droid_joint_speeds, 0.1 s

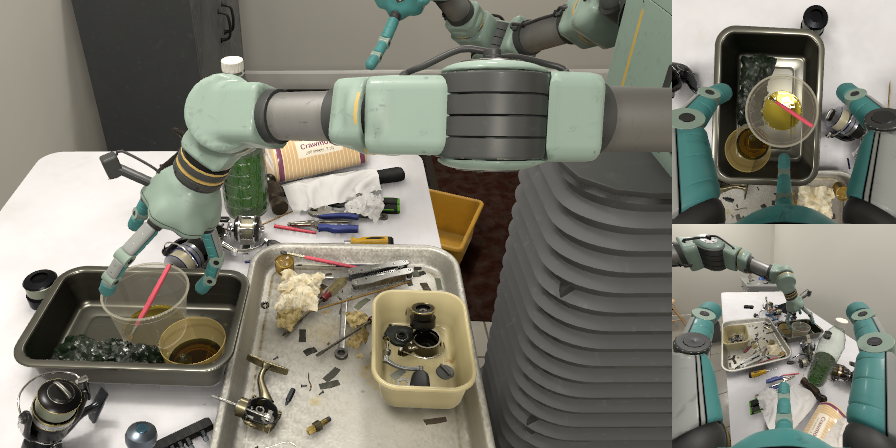R joints 31 51 -2 124 -90 63 -104, 464 -180 309, 43 90 -7, 81 -42 -41, 142, tips 0 -82 147, 71 41 147, -71 41 147. L joints 102 19 -119 56 -101 59 -36, 761 190 116, 50 -1 -86, 43 -86 26, 125, tips 0 71 147, 61 -35 147, -61 -35 146. Torso joints 246. Camera 525 812 625, 0 -81 -59, -100 0 0

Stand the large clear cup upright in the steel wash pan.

[0.00, 0.00, 0.00, 0.00, 0.00, 0.00, 0.00, 0.00, 0.000, 0.000, 0.000, 0.000, 0.000, 0.000, 0.000, 0.000, 0.000, 0.40, 0.26, -0.01, 0.60, -0.15, 0.09, 0.31, 0.11, 0.000, 0.000, 0.000, 0.000, 0.000, 0.000, 0.000, 0.000, 0.000, 0.000]
